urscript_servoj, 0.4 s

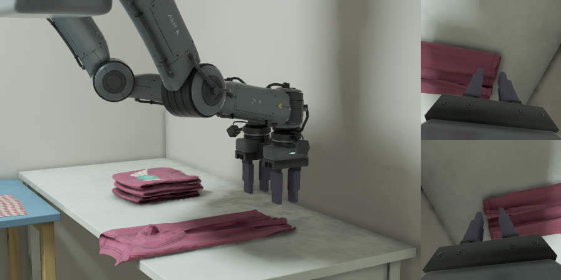R joints 24 -5 -18 61 -35 -85 -37, 518 -57 81, 0 0 -100, -100 0 0, 35. L joints 24 -4 -18 61 -38 -85 -34, 518 66 81, 0 0 -100, 100 0 0, 34. Torso joints 581. Base. Camera -343 -1275 437, 47 87 -15, 88 -48 0
servoj([0.4266, -0.0905, -0.3140, 1.0608, -0.6105, -1.4799, -0.6429]) # right
rq_move(161) # right
servoj([0.4265, -0.0756, -0.3063, 1.0685, -0.6606, -1.4792, -0.6002]) # left
rq_move(162) # left
set_torso([0.581])
set_base([0.000, 0.000, 0.0000])

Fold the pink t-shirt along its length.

servoj([0.4697, -0.0813, -0.3945, 0.9239, -0.5479, -1.3585, -0.6475]) # right
rq_move(160) # right
servoj([0.4537, -0.0459, -0.3683, 0.9628, -0.6123, -1.3667, -0.6131]) # left
set_base([0.000, 0.000, 0.0001])
